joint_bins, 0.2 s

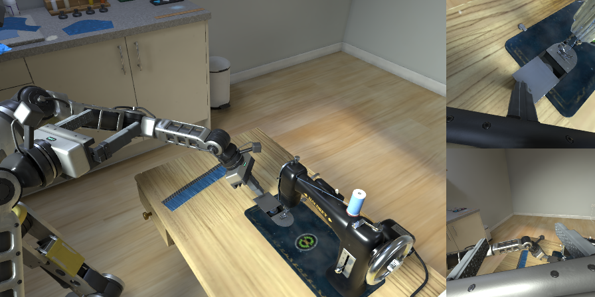R joints 64 16 -33 129 -118 64 15, 360 71 1195, 33 94 -7, 94 -32 12, 110. L joints 38 46 -33 77 -132 55 9, 612 373 776, 64 -5 -77, -9 -100 -1, 0. Torso joints 335. Camera 660 -368 1537, -17 76 -63, 98 21 0

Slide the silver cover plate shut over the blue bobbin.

128 128 128 128 128 128 128 255 132 123 126 124 125 129 129 0 128
